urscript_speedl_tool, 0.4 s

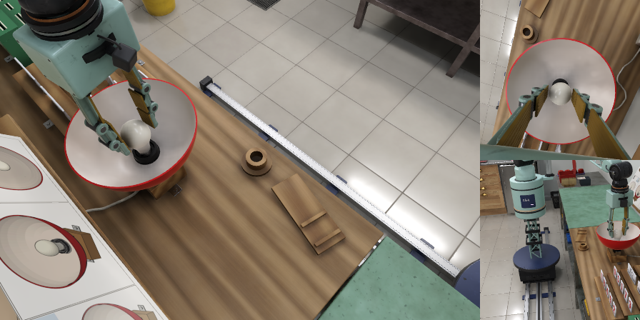R -232 493 360, 0 100 0, -58 0 -81, 63. Camera 670, -6 86 50, 100 7 0

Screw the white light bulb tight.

speedl(in_tool([0.001, 0.000, -0.001, -0.01, 0.01, -1.58]), a=5)
rq_move(164)
